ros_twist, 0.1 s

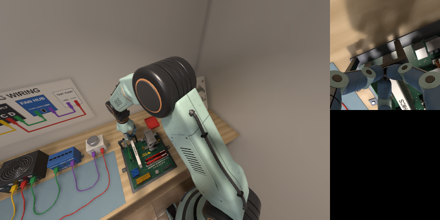R 472 188 109, 0 0 -100, -81 -59 0, 7, tips 0 -11 145, 9 6 146, -11 6 146. Base. Camera 43 171 697, 63 -33 -70, -47 -88 0

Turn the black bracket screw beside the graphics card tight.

twist: {linear: {x: -0.002, y: -0.003, z: 0.010}, angular: {x: 0.00, y: 0.00, z: 0.19}}
gripper: {position: 0.000}
thumb: {thumb_x: 0.000, thumb_y: -0.030, thumb_z: 0.016}
index: {index_x: 0.044, index_y: 0.019, index_z: 0.024}
middle: {middle_x: -0.041, middle_y: 0.027, middle_z: 0.026}
cmd_vel: {linear: {x: 0.000, y: 0.000}, angular: {z: 0.00}}
